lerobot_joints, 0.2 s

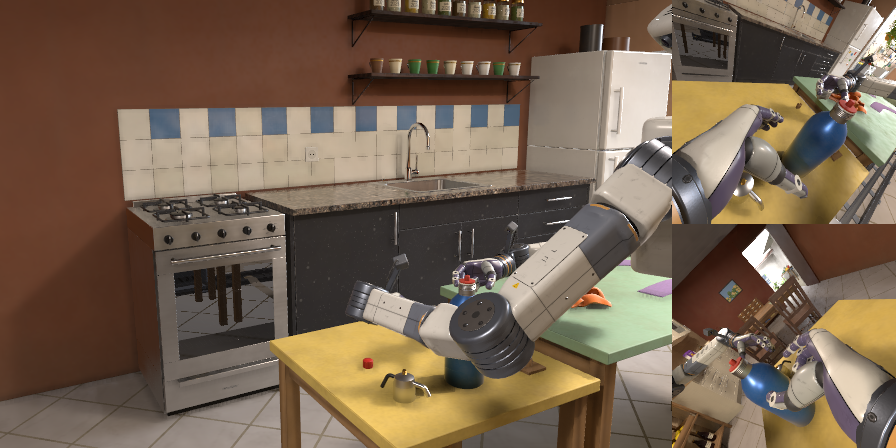R joints 32 39 -51 80 138 -47 -13, 518 -69 204, -41 89 -19, 91 42 0, 40, tips 15 9 124, 15 85 125, 7 44 74, -10 40 66, -22 39 59. L joints 31 42 -40 79 115 -62 -13, 514 148 174, -46 -70 -54, -83 55 -1, 96, tips 15 13 123, 21 -106 124, 4 -106 125, -13 -107 122, -28 -105 102. Torso joints 763. Base. Camera -151 1212 641, 64 -74 -20, -76 -65 -1
{"right_j1.pos": 32.1, "right_j2.pos": 39.4, "right_j3.pos": -50.7, "right_j4.pos": 80.5, "right_j5.pos": 138.1, "right_j6.pos": -46.9, "right_j7.pos": -13.4, "right_grip.pos": 42, "right_thumb_x.pos": 15.2, "right_thumb_y.pos": 8.9, "right_thumb_z.pos": 124.3, "right_index_x.pos": 15.3, "right_index_y.pos": 84.5, "right_index_z.pos": 125.4, "right_middle_x.pos": 6.7, "right_middle_y.pos": 43.7, "right_middle_z.pos": 74.2, "right_ring_x.pos": -10.0, "right_ring_y.pos": 40.2, "right_ring_z.pos": 66.0, "right_little_x.pos": -21.6, "right_little_y.pos": 38.8, "right_little_z.pos": 59.2, "left_j1.pos": 31.1, "left_j2.pos": 42.3, "left_j3.pos": -39.9, "left_j4.pos": 79.4, "left_j5.pos": 114.7, "left_j6.pos": -61.9, "left_j7.pos": -13.5, "left_grip.pos": 100, "left_thumb_x.pos": 15.1, "left_thumb_y.pos": 12.8, "left_thumb_z.pos": 122.8, "left_index_x.pos": 20.8, "left_index_y.pos": -106.0, "left_index_z.pos": 123.8, "left_middle_x.pos": 4.2, "left_middle_y.pos": -106.5, "left_middle_z.pos": 125.3, "left_ring_x.pos": -12.9, "left_ring_y.pos": -107.3, "left_ring_z.pos": 121.6, "left_little_x.pos": -28.1, "left_little_y.pos": -105.1, "left_little_z.pos": 101.8, "t1.pos": 762.6, "forward.pos": 0.0, "left.pos": 0.0, "turn_left.pos": 0.0}

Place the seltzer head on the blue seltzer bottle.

{"right_j1.pos": 27.4, "right_j2.pos": 37.3, "right_j3.pos": -51.3, "right_j4.pos": 81.9, "right_j5.pos": 137.5, "right_j6.pos": -39.0, "right_j7.pos": -17.2, "right_grip.pos": 42, "right_thumb_x.pos": 15.2, "right_thumb_y.pos": 8.9, "right_thumb_z.pos": 124.3, "right_index_x.pos": 15.4, "right_index_y.pos": 84.7, "right_index_z.pos": 125.4, "right_middle_x.pos": 6.7, "right_middle_y.pos": 43.7, "right_middle_z.pos": 74.3, "right_ring_x.pos": -10.0, "right_ring_y.pos": 40.2, "right_ring_z.pos": 65.6, "right_little_x.pos": -21.3, "right_little_y.pos": 38.8, "right_little_z.pos": 59.2, "left_j1.pos": 36.0, "left_j2.pos": 41.7, "left_j3.pos": -42.9, "left_j4.pos": 77.6, "left_j5.pos": 110.1, "left_j6.pos": -66.6, "left_j7.pos": -17.1, "left_grip.pos": 100, "left_thumb_x.pos": 15.2, "left_thumb_y.pos": 12.5, "left_thumb_z.pos": 122.9, "left_index_x.pos": 20.7, "left_index_y.pos": -106.5, "left_index_z.pos": 124.1, "left_middle_x.pos": 4.2, "left_middle_y.pos": -106.7, "left_middle_z.pos": 125.2, "left_ring_x.pos": -12.8, "left_ring_y.pos": -107.3, "left_ring_z.pos": 121.6, "left_little_x.pos": -28.5, "left_little_y.pos": -105.6, "left_little_z.pos": 101.9, "t1.pos": 761.9, "forward.pos": 0.0, "left.pos": -0.1, "turn_left.pos": 0.0}
